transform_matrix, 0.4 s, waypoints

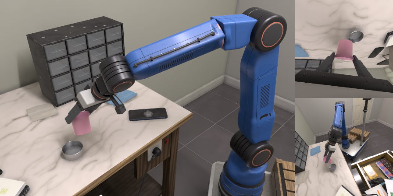R 918 261 880, 64 -10 -76, 36 91 19, 74. Camera 459 901 1451, 25 -79 -55, -96 -30 -1
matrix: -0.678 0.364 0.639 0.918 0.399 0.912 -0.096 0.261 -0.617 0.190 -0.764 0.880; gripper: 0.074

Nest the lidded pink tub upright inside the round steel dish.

matrix: -0.541 0.076 0.838 0.921 0.045 0.997 -0.061 0.329 -0.840 0.005 -0.542 0.877; gripper: 0.069
